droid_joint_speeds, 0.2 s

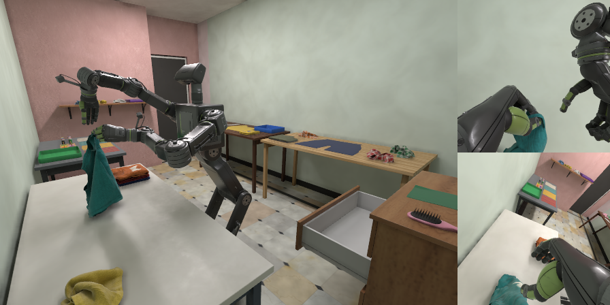R joints 125 4 -113 53 101 -113 139, 569 -120 1237, 21 8 -98, -14 -98 -11, 59, tips 15 10 125, 21 84 125, 4 84 125, -12 84 122, -27 85 109. L joints 73 30 -82 121 -19 -74 149, 544 -17 1195, 67 -72 -16, -71 -56 -43, 0, tips 15 -38 125, 17 -51 125, 6 -45 63, -10 -43 56, -22 -42 51. Torso joints 463. Base. Camera 642 1142 1370, -57 -78 -27, -81 59 -2

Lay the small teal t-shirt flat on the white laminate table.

[0.06, 0.20, 0.00, 0.18, -0.04, 0.00, -0.03, 0.37, 0.000, 0.000, 0.000, 0.000, 0.000, 0.000, 0.000, 0.000, 0.000, 0.000, 0.000, 0.000, 0.000, 0.000, 0.000, 0.19, 0.21, 0.07, 0.15, 0.45, 0.12, -0.27, 1.00, 0.000, 0.000, 0.000, 0.000, 0.000, 0.000, 0.000, 0.000, 0.000, 0.000, 0.000, 0.000, 0.000, 0.000, 0.000, 0.001, 0.000, 0.000, 0.00]
